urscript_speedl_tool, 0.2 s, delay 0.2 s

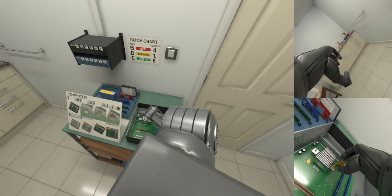R 26 689 473, 0 100 -2, 11 2 99, 13, tips 11 26 105, 20 52 106, 4 51 105, -8 35 47, -18 35 43. L -565 395 -103, -40 91 14, 71 40 -58, 28, tips 13 -11 91, 13 -67 92, 5 -36 62, -8 -34 55, -18 -33 50. Base. Head -60 46. Camera 773, 0 72 70, 100 0 0

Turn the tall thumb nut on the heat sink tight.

speedl(in_tool([0.000, -0.004, 0.000, -0.01, 0.00, -1.93]), a=5) # right
rq_move(188) # right
set_thumb([0.002, -0.012, 0.000]) # right
set_index([0.000, 0.008, 0.000]) # right
set_middle([0.000, 0.015, 0.000]) # right
set_ring([0.000, 0.000, 0.000]) # right
set_little([0.000, 0.000, 0.000]) # right
speedl(in_tool([0.002, 0.002, -0.003, 0.00, 0.00, 0.00]), a=5) # left
rq_move(165) # left
set_thumb([0.000, 0.000, 0.000]) # left
set_index([0.000, 0.000, 0.000]) # left
set_middle([0.000, 0.000, 0.000]) # left
set_ring([0.000, 0.000, 0.000]) # left
set_little([0.000, 0.000, 0.000]) # left
set_base([0.000, 0.000, 0.00])
set_head([0.00, 0.00])
